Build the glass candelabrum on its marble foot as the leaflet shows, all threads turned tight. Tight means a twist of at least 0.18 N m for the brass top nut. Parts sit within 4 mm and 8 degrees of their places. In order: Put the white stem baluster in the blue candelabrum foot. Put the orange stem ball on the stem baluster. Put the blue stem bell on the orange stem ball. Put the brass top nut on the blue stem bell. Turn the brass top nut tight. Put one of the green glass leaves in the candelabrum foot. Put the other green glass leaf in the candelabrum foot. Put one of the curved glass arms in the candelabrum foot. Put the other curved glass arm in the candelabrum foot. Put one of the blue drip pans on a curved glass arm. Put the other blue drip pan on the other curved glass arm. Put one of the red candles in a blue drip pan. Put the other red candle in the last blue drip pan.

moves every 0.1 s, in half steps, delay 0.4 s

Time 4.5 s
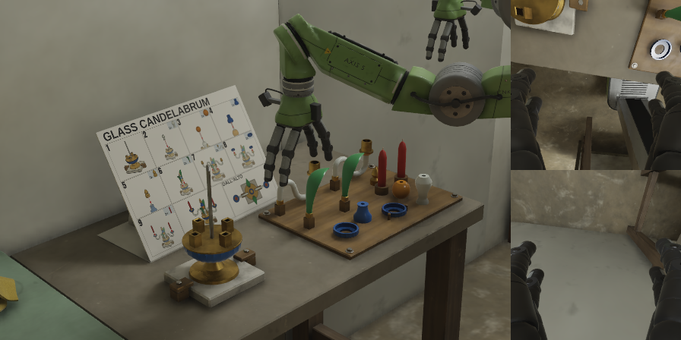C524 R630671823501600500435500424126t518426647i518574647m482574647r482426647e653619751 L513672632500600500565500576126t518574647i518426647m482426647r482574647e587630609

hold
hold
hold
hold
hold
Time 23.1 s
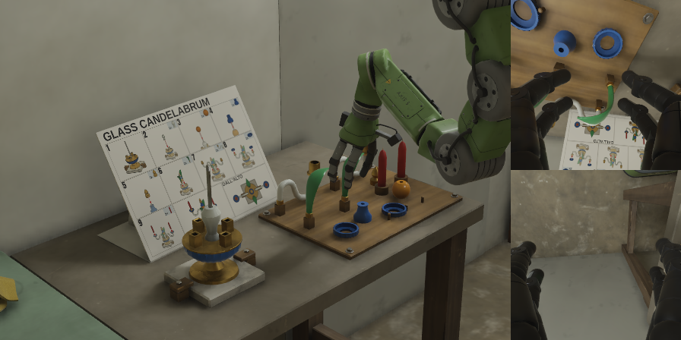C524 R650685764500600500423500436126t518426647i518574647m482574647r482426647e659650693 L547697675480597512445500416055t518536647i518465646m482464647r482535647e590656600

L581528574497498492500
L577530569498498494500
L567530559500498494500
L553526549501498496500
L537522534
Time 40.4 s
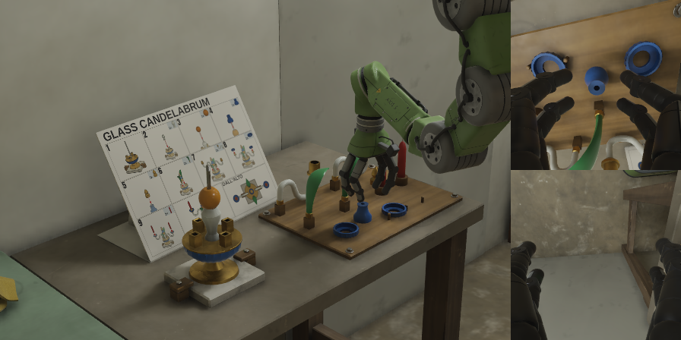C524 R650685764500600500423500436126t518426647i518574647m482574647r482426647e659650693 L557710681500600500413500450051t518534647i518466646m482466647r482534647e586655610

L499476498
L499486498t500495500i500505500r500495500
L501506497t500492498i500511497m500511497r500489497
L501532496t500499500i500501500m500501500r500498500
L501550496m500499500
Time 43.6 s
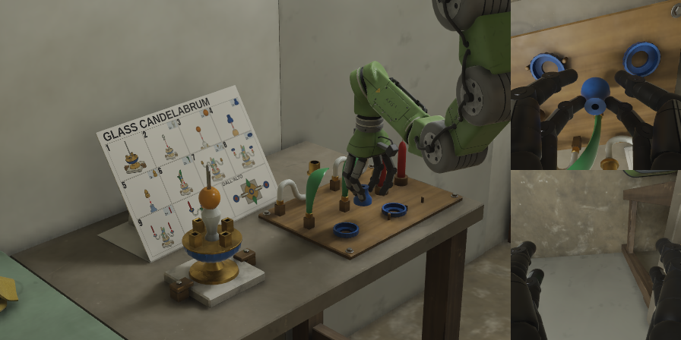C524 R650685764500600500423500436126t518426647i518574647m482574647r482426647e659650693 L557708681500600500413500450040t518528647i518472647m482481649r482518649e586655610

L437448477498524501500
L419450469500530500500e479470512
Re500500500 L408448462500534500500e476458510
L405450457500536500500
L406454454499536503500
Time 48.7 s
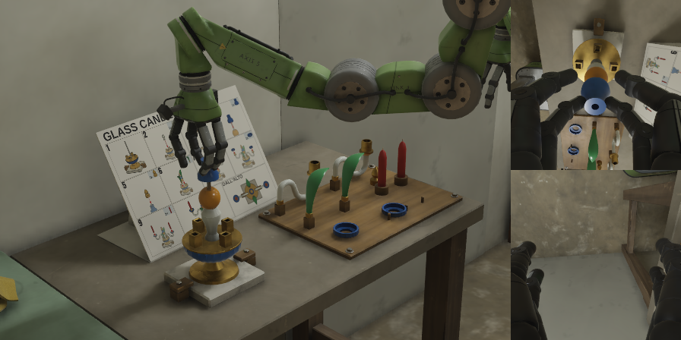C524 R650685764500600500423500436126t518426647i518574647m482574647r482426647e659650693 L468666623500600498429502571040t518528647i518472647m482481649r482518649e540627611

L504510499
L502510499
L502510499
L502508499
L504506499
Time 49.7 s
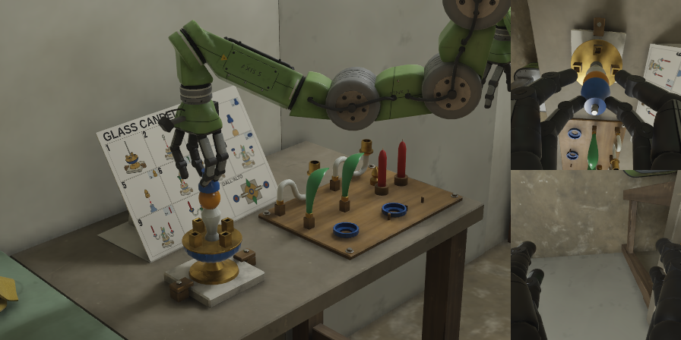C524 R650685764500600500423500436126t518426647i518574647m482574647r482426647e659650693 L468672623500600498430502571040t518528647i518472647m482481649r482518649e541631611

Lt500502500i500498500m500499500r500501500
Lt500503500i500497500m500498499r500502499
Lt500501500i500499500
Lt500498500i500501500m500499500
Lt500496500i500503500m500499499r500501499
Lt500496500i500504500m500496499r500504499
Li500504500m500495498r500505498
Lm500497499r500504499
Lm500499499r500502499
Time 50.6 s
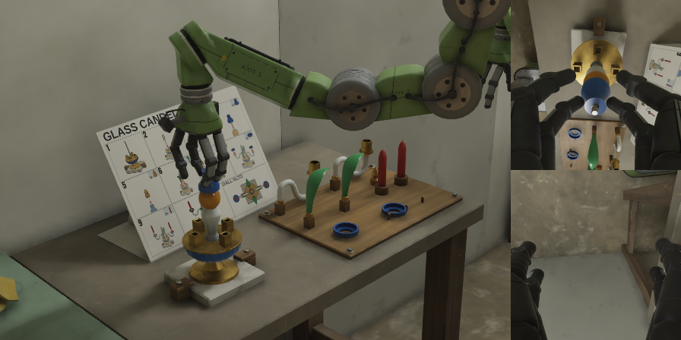C524 R650685764500600500423500436126t518426647i518574647m482574647r482426647e659650693 L468672623500600498430502571042t518529647i518471647m482478649r482521649e541632611

hold
Lr500499500
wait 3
L502482499t500504500i500496500m500496500r500504500
L502464499t500509500i500490500m500490500r500510500
L504444501t500514500i500485500m500486500r500515500
L507434502500496500500t500516500i500483500m500483500r500517500
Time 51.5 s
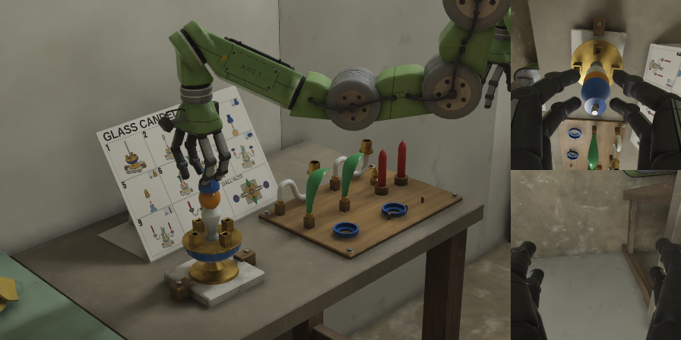C524 R650685764500600500423500436126t518426647i518574647m482574647r482426647e659650693 L468672623500600498430502571035t518526647i518475647m482475647r482525647e541632611

L515440512501484502500t500517500i500482500m500482500r500518500
L523458524501470502500t500517500i500482500m500482500r500518500
L537478538502452499500m500488499r500512499
L545490550503440501500
L554498558503428501500
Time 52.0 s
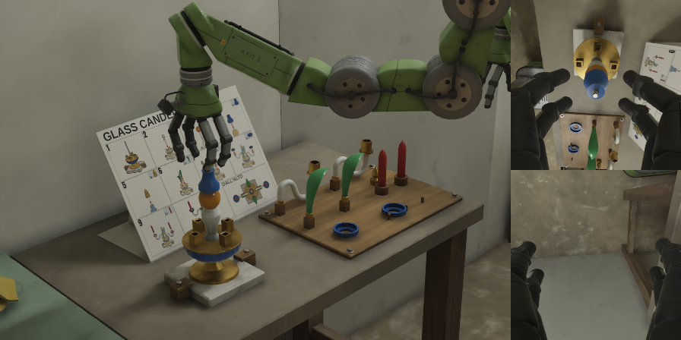C524 R650685764500600500423500436126t518426647i518574647m482574647r482426647e659650693 L469662624500600498429502570063t518540647i518461647m482461647r482539647e540624611

L558504563503422501500
L559508566504420501500e541504515
L559512566504420501500e535520515
Re499500503 L558516564504418501500e532526514
L558518564504418499500
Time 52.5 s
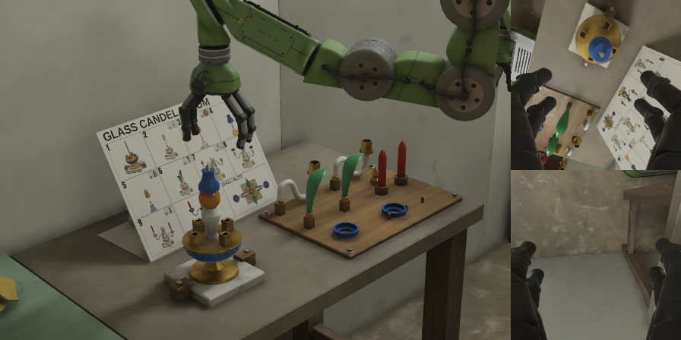C524 R650685764500600500423500436126t518426647i518574647m482574647r482426647e659650693 L478656634498600499405499532097t518557647i518443647m482444646r482556646e549618614

L558520564506420498500
L560520564506420500500
L560522564506420500500
L560522564506418500500
L558524564506418498500
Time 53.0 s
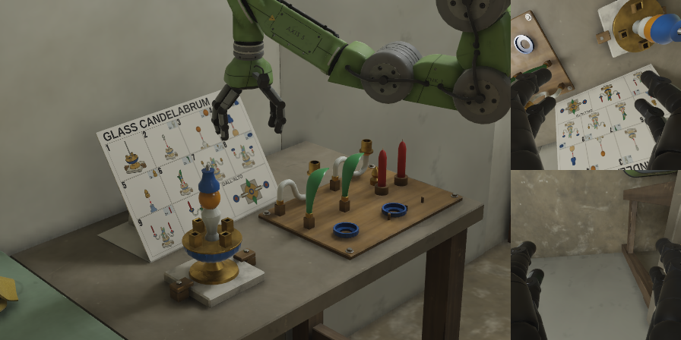C524 R650685764500600500423500436126t518426647i518574647m482574647r482426647e659650693 L494660654497600500412498453098t518557647i518443647m482443646r482557646e561621618

L558524564508420497500
L558526564508420497500
L558526563508418497500
L558526563508418499500
L558528563508420499500
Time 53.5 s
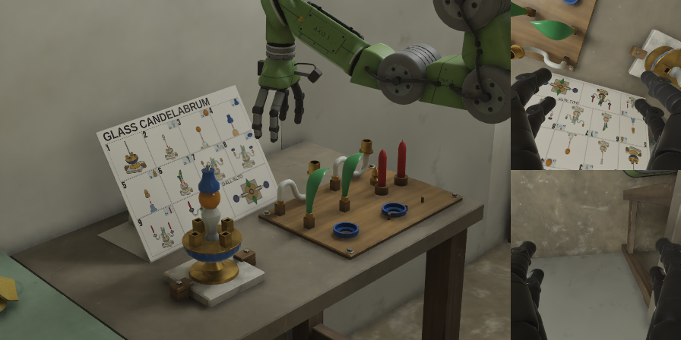C524 R651685764500600500423500436126t518426647i518574647m482574647r482426647e659650693 L508666670495600502460500408098t518557647i518443647m482443646r482557646e568624620

L560530564508420497500
L558530564509420497500
L558530563509420497500
L558532563509418497500
L558532564509418497500
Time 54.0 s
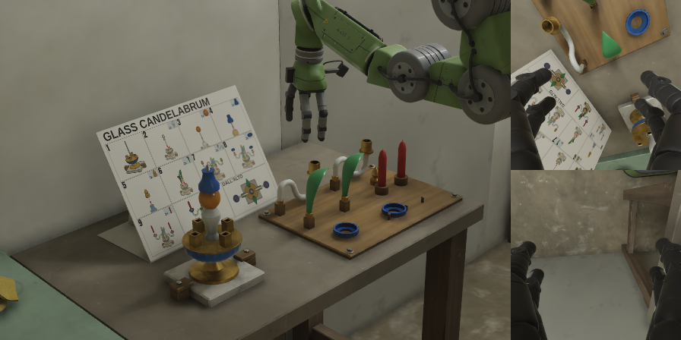C524 R650685764500600500423500436126t518426647i518574647m482574647r482426647e659650693 L523673687494600504532506405098t518557647i518443647m482443646r482557646e573624624

L558534564509420497500
L558536563509420497500
L558538563511420496500
L558538563511420496500
L558540563511420496500
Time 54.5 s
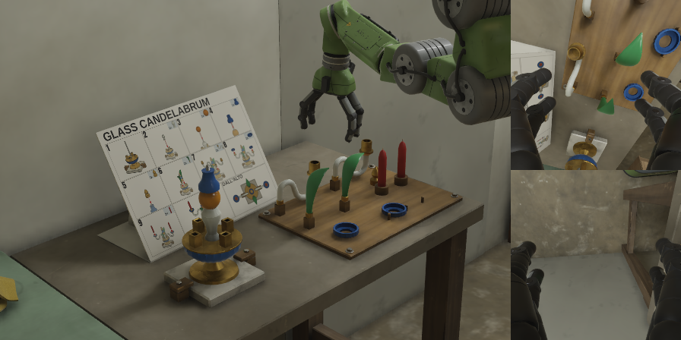C524 R651685764500600500423500436126t518426647i518574647m482574647r482426647e659650693 L539682705493600506588509453098t518557647i518443647m482443646r482557646e576623631

L556544563511422496500
L553546560511424496500
L548548553511432496500
L540550543509444497500
L526552527508462497500
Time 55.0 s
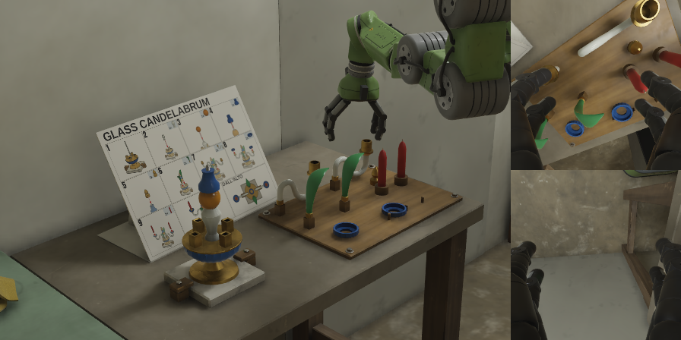C524 R651685764500600500423500436126t518426647i518574647m482574647r482426647e659650693 L554692722491599507597507524098t518557647i518443647m482443646r482557646e579623643

L513550514506478498500
L504540505
L499526498
L499512496
L499504496
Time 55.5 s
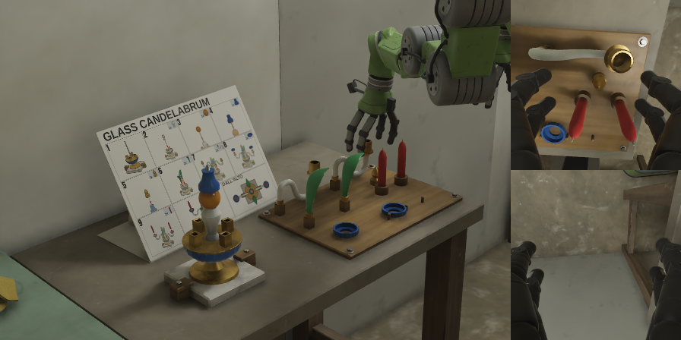C524 R651685764500600500423500436126t518426647i518574647m482574647r482426647e659650693 L565705736489599508570502571098t518557647i518443647m482443646r482557646e582623656

hold
hold
hold
hold
L499498496
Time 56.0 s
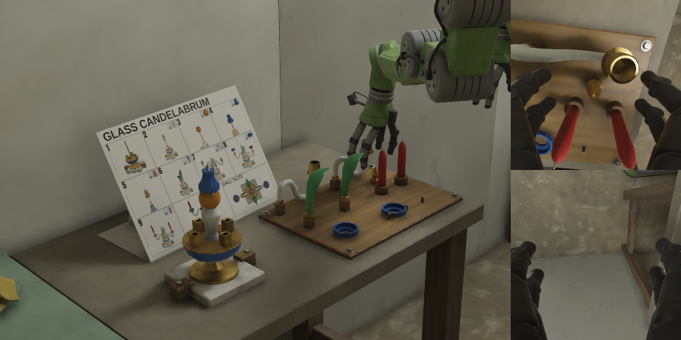C524 R651685764500600500423500436126t518426647i518574647m482574647r482426647e659650693 L566712737489599509567501574098t518557647i518443647m482443646r482557646e582626658

hold
L499498496
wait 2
L499486496e499504498
L499476496e500508494
L501486496e501510496
Re499498503 L501506496e500516500
L499532496
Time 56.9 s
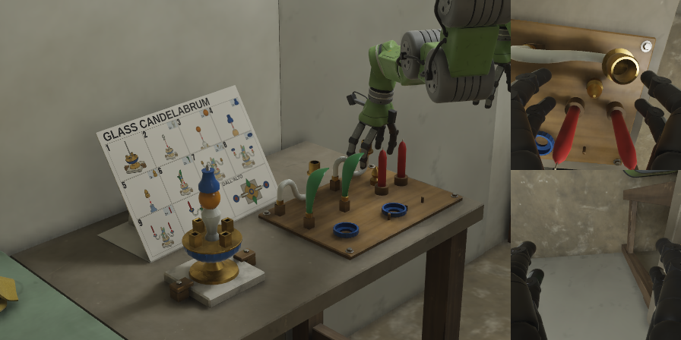C524 R651685764500600500423500436126t518426647i518574647m482574647r482426647e659650693 L566712736489599509567500574098t518557647i518443647m482443646r482557646e582626658

L499550496
L499554496
L499546496
L499532496
L501518497502500499500
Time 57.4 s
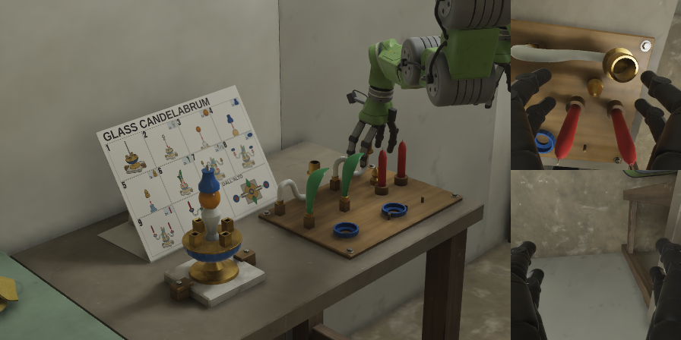C524 R651685764500600500423500436126t518426647i518574647m482574647r482426647e659650693 L565712736489599509567500574098t518557647i518443647m482443646r482557646e582629656

L501508497
hold
hold
hold
Lm500518501r500482501
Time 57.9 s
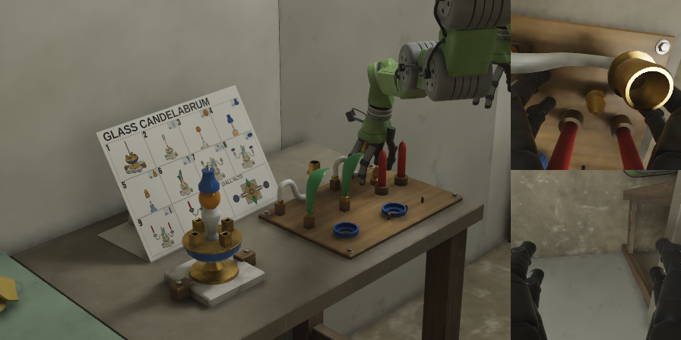C524 R651685764500600500423500436126t518426647i518574647m482574647r482426647e659650693 L565723736490599509567500574098t518557647i518443647m482443646r482557646e582632659

hold
Lm500515502r500486502
Lm500512502r500488502
Lm500512501r500488501
Lm500513500r500487500
Lm500513500r500487500
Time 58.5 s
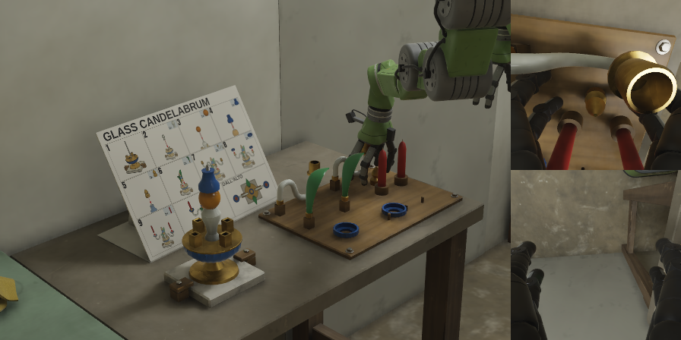C524 R651685764500600500423500436126t518426647i518574647m482574647r482426647e659650693 L565723736490599509567500574098t518557647i518443647m482458647r482542647e582632659

Lm500513499r500487499
Lm500513499r500487499
Lm500512498r500487498
hold
Lm500510497r500489497
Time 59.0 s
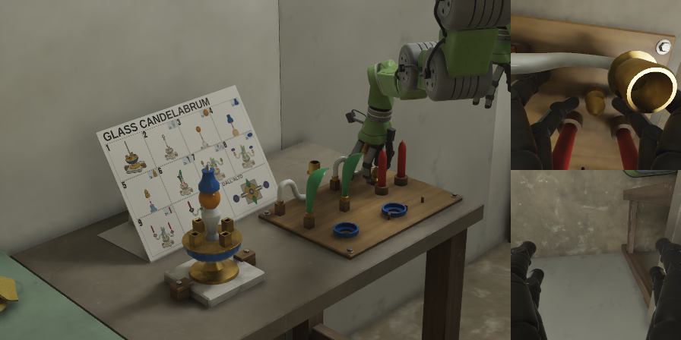C524 R651685764500600500423500436126t518426647i518574647m482574647r482426647e659650693 L565723736490599509567500574098t518557647i518443647m482474649r482526649e582632659

Lm500511497r500489497
Lm500517493r500483493
hold
hold
hold
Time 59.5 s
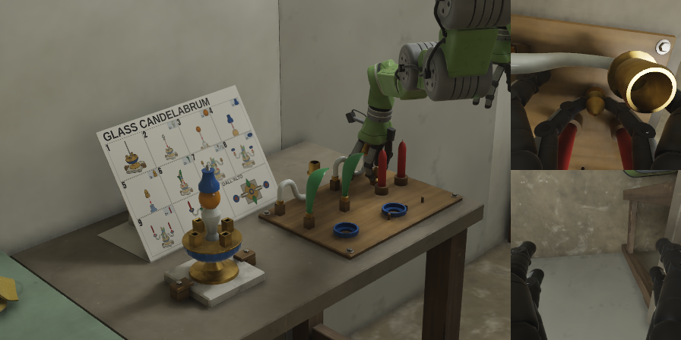C524 R651685764500600500423500436126t518426647i518574647m482574647r482426647e659650693 L565723736490599509567500574098t518557647i518443647m482484648r482515648e582632659

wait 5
L501482496e501504496
L501462496e502506487
L501438497e501498485
Re499502503 L499420498e500482489
L499412498
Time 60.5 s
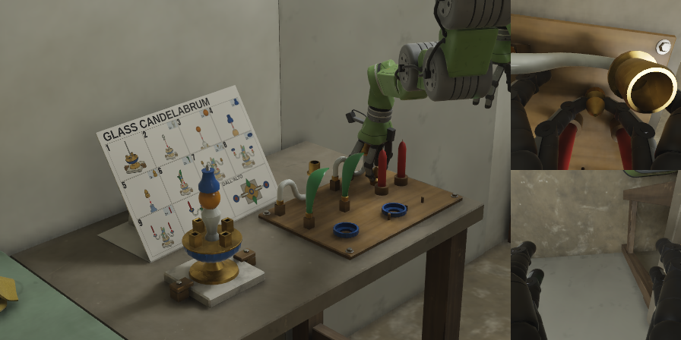C524 R651685764500600500423500436126t518426647i518574647m482574647r482426647e659650693 L565723736490599509567500574098t518557647i518443647m482485648r482515648e582632659

L496416495
L485426486498496501500
L467434473498492501500
L447440457499490498500
L432442443499488498500
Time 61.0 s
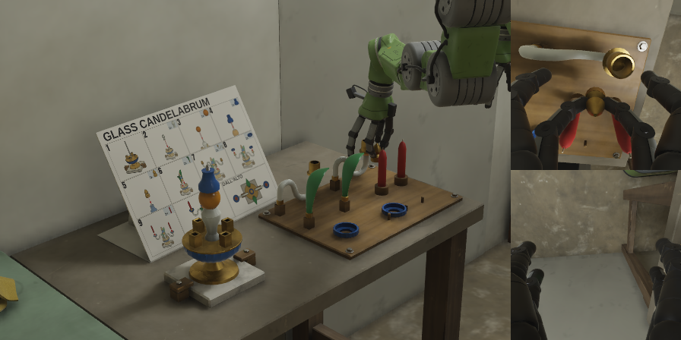C524 R651685764500600500423500436126t518426647i518574647m482574647r482426647e659650693 L565705736489599510567500574098t518557647i518443647m482485648r482515648e582630654

L422448434497486499500
L419452431498484501500
L418456429498484501500
L419460426498484501500
L419462426498484501500e477506465
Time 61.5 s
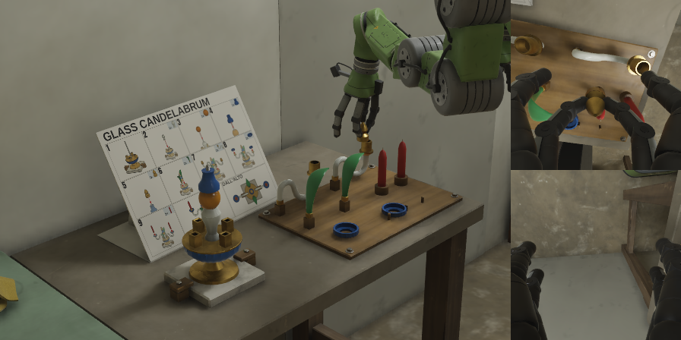C524 R651685764500600499423499436126t518426647i518574647m482574647r482426647e659650693 L553689727489599509561499579098t518557647i518443647m482485648r482515648e579626647

L421464424498482501500e479514469
L419466420498482501500e478514472
L419466420498484501500
L422468417497484499500
L424468416497482499500
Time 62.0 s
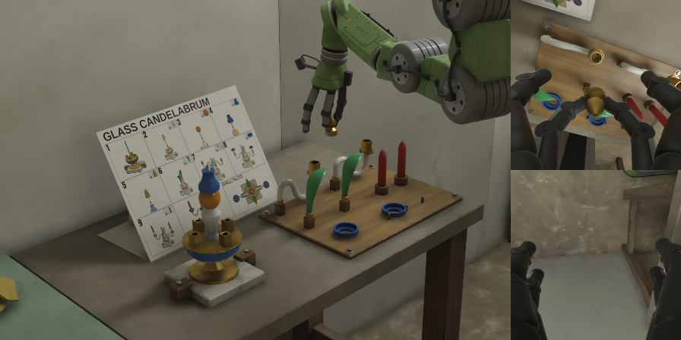C524 R651685764500600500423500436126t518426647i518574647m482574647r482426647e659650693 L533679709488599508550499587098t518557647i518443647m482485648r482515648e574625635

L426470416498482501500
L426472416498484501500
L428472415500484500500
L429472412500482500500
L431474412499482503500
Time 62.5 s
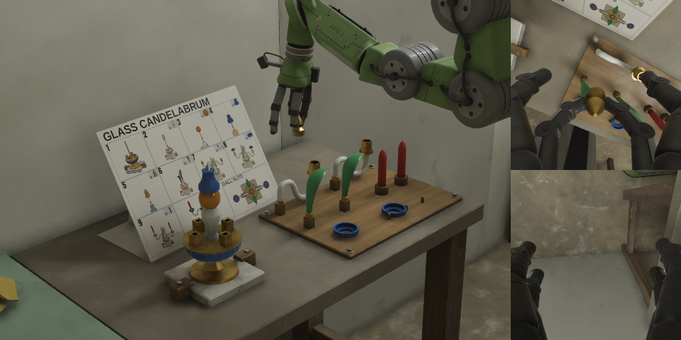C524 R650685764500600499423500436126t518426647i518574647m482574647r482426647e659650693 L512670688487599505535500594098t518557647i518443647m482485648r482515648e569625627

L431476412499484503500
L434478408498484501500
L436478408498484501500
L436478408498482501500
L438482407500482500500
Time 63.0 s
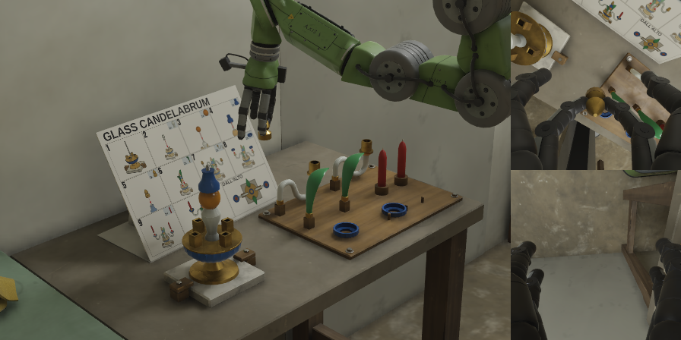C524 R650685764500600500423500436126t518426647i518574647m482574647r482426647e659650693 L492663663486599503520499598098t518557647i518443647m482485648r482515648e562622620

L443484410500484500500
L450488416499486503500
L459494430499488503500
L468500443498490501500
L481504462498494501500
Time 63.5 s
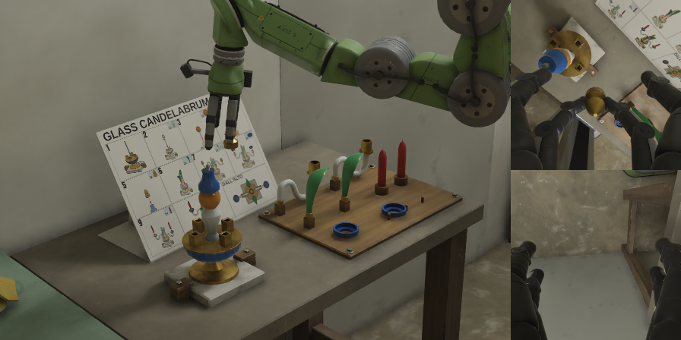C524 R650685764500600500423500436126t518426647i518574647m482574647r482426647e659650693 L476659641487599501506499600098t518557647i518443647m482485648r482515648e555619615

L491506480499496503500
L497504492
hold
hold
hold
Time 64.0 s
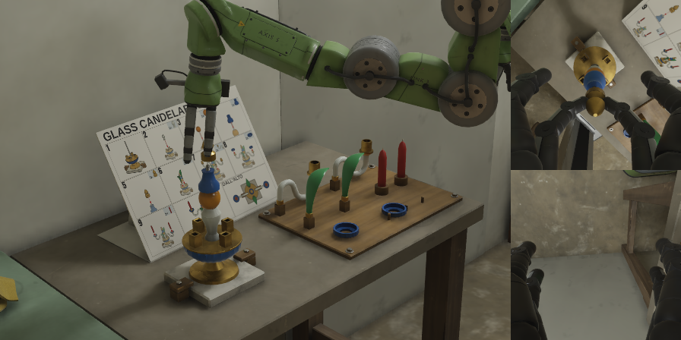C524 R650685764500600500423500436126t518426647i518574647m482574647r482426647e659650693 L467659626487599499497500600098t518557647i518443647m482485648r482515648e548617611

hold
hold
L504498499
hold
L504498501
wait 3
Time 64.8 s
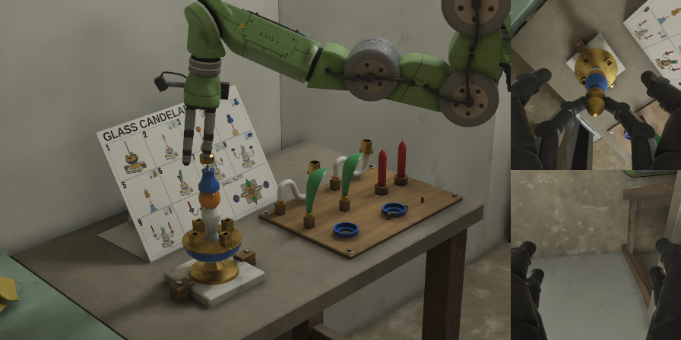C524 R650685764500600500423500436126t518426647i518574647m482574647r482426647e659650693 L467659626486599499496500600098t518557647i518443647m482485648r482515648e549618610

L501500497
L502504499502500499500
L502508499e496512499
L502510499e496516501
L502510499e498516501
L502508499
L502510499
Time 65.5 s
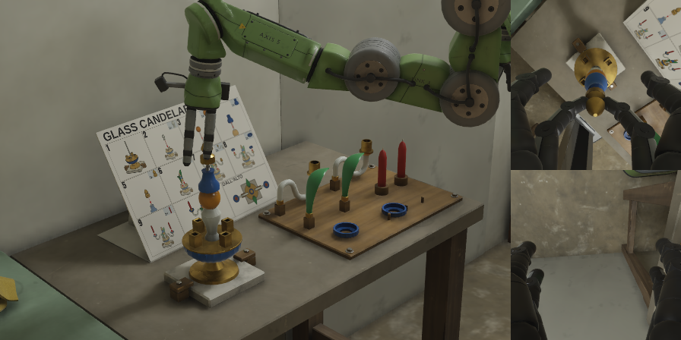C524 R650685764500600500423500436126t518426647i518574647m482574647r482426647e659650693 L467660626486599500496500600098t518557647i518443647m482485648r482515648e549618610

hold
hold
L503500501500522500500
L504500505500544500500
L505500507500566500500
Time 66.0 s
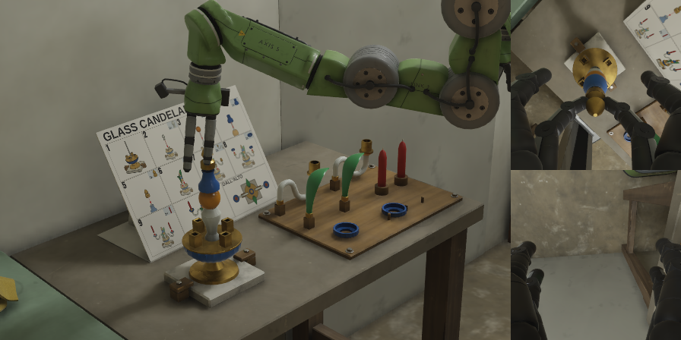C524 R650685764500600500423500436126t518426647i518574647m482574647r482426647e659650693 L467663626486599500496500600098t518557647i518443647m482485648r482514648e548621610

L505500509500578500500
L507500508500586500500
L509500507500586500500
L511500507502586499500
L512500504502586499500
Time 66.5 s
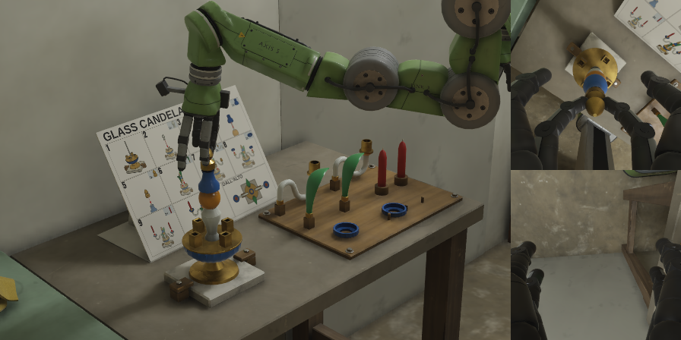C524 R650685764500600500423500436126t518426647i518574647m482574647r482426647e659650693 L467663627487599504524500597098t518557647i518443647m482485648r482514648e548622610

L512500504500586500500
L513500502500586500500
L513500500500586500500
L513500500500586500500
L514500497500586500500e490478501
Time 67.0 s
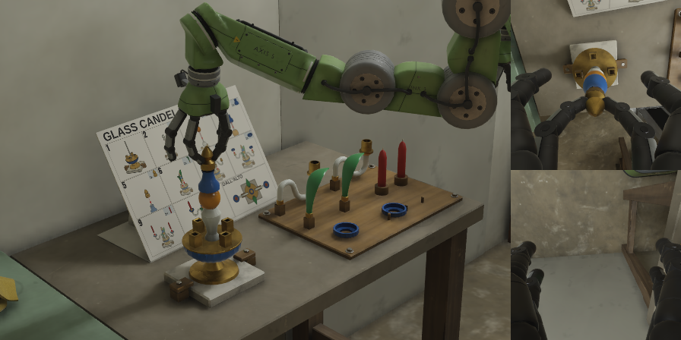C524 R650685764500600500423500436126t518426647i518574647m482574647r482426647e659650693 L469663630493599512586500552098t518557647i518443647m482485648r482514648e546623609

L513500495501586497500e492470503
L513500494499586498500
L512500492500586500500
L509500490500586500500
L509500490500586500500
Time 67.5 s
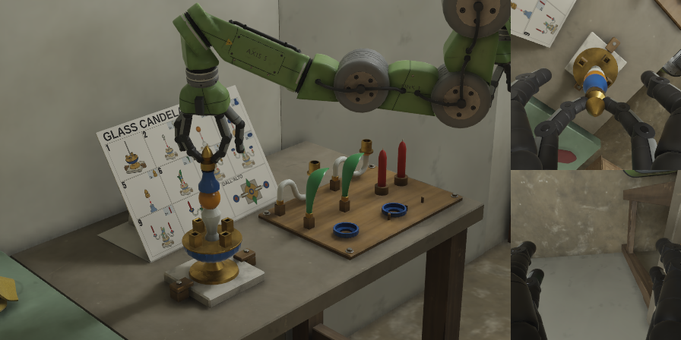C524 R650685764500600500423500436126t518426647i518574647m482574647r482426647e659650693 L473663630503599513597500476098t518557647i518443647m482485648r482514648e544621609

L507500489500586500500
L506500487500586500500
L504500488500586500500
L502500489500586500500
L500500487500586500500
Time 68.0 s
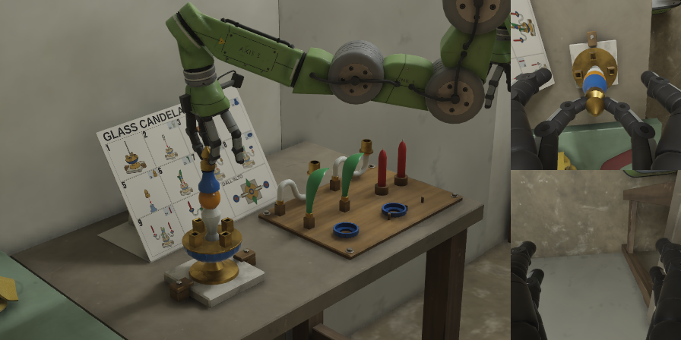C524 R650685764500600500423500436126t518426647i518574647m482574647r482426647e659650693 L475663628512599507551500414098t518557647i518443647m482485648r482514648e541619610

L498500488500586500500
L496500489498586501500
L496500489498586501500
L495500491500586500500
L493500492500586500500
